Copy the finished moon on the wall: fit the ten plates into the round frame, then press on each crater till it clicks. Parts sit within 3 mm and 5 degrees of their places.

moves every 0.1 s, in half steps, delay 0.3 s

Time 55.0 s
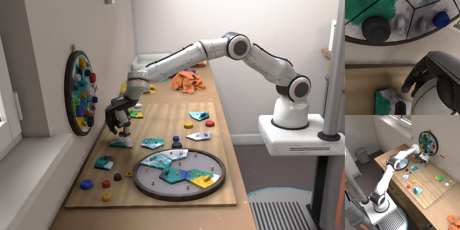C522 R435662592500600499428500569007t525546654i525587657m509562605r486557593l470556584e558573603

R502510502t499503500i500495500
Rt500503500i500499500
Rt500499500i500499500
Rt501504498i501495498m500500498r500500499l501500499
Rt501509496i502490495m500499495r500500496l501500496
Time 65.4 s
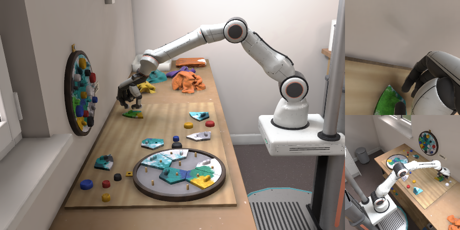C522 R438660671499600500416499554011t525543655i525590657m509562605r486557594l470556585e565563638

hold
R504506500t500505500i500495500
R504516500498500500500
R504524502t500504500i501495500
R502526502t500503500i501495500
R502520500i501495500
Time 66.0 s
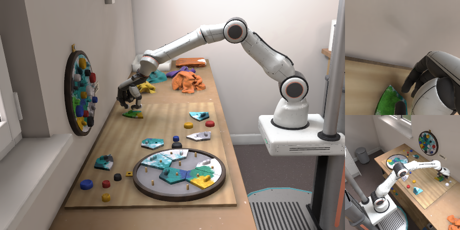C522 R438661671499600500416499554007t525546655i525587657m509562605r486557594l470556585e565563638

R502510500t500503500i500495500
R502500500t500504500i500499500
Rt500500499i500499499
R502500500t500504497i501494497m500500498r500500498l501500498
Rt501509495i502489495m500499495r500500496l501500496
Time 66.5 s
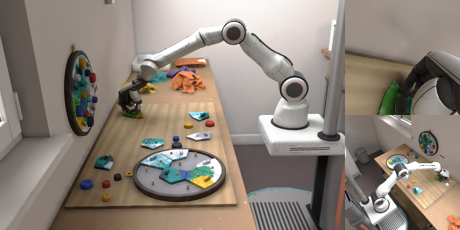C522 R438666671499600499416500554000t525551655i526581657m509562605r486557594l470556585e563565638

Rt501512494i502487493r500500496
Ri502489494m500500495r500500496l501501496
Rt501513495i502488494m500500496r500500496l502499497
hold
Rt502513494l501498498
hold
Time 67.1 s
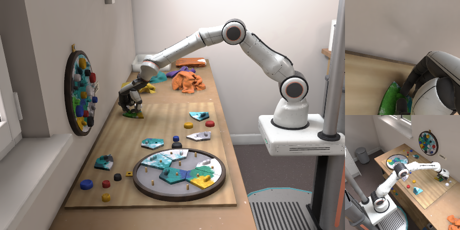C522 R438667671499600499416500554000t524551654i526579656m509561599r486557588l470556580e563565638

Rr499501500
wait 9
R502494502
R502486500
R506464498500498500500
R513446489500496500500
